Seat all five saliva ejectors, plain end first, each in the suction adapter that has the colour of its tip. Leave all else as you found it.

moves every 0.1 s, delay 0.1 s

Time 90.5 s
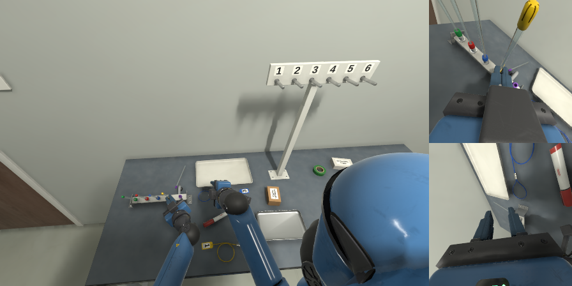C545 R502676362470567568496570429034e551656251 L453694360451536580578476558005e458653239 E471544

L501498500501500500514
hold
L501498500
hold
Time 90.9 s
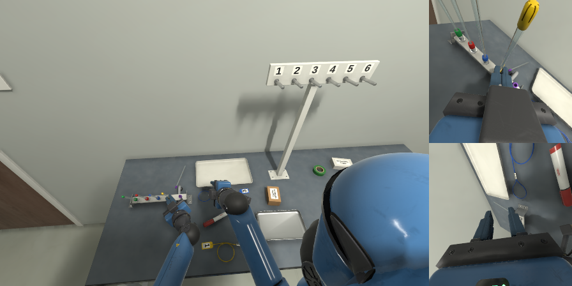C545 R502676362470567568496570429034e551656251 L453694360451535580577476558005e458653240 E471544

hold
hold
hold
hold
hold
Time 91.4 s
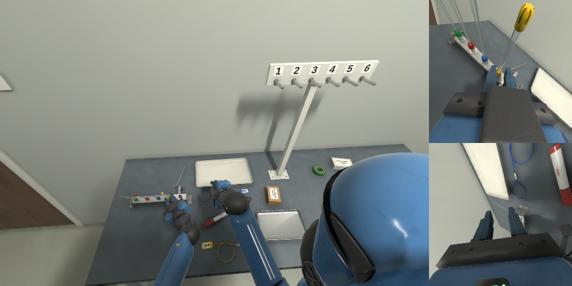C545 R502676362470567568496570429034e550656251 L453693361451535580578475558019e458653240 E471544

R496503506500498496500 L503498495
R491507513500494491500 L506495488500500500515
R483510525501488483500 L504491479499498498500
R475512535501483475500 L497488472498495494500
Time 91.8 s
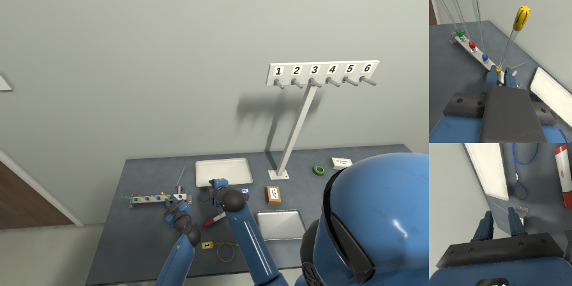C545 R499678367472570566508570429034e547657260 L454692357451535580577475558019e457654235 E471544

R469508540501480470500 L479488471495490488500
R465502540501478468500 L462489474492486481500
R462493538500478468500 L457487475492487478500
R461485535499478469500 L459483475494489477500
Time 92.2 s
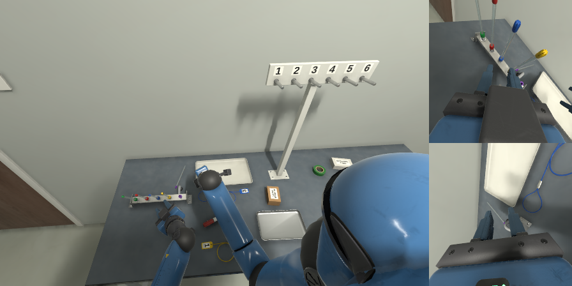C545 R485681384487578561558556441034e531654286 L444686345449553568561466572034e453656226 E471544

R460477531499478469500 L464476475496493479500
R460471526499479470500 L467469475498496482500
R465468519498482475500 L469462474500499485500
R472470512498485480500 L470458472502501488500
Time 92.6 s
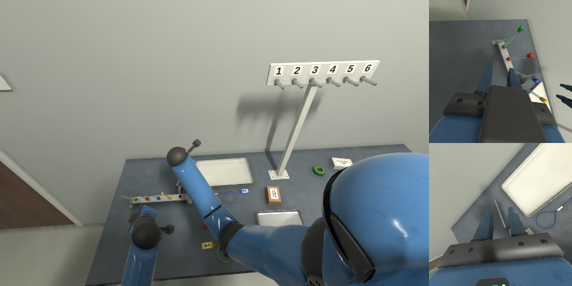C545 R467671397505581558592519465034e511641305 L428675334463570561542454578034e450657220 E471544

R481477507498490486500 L473455470504502491500
R489486504499494492500 L476455470505502494500
R496493502 L481461473505502498500
R500498500500500499500 L486470478504502500500
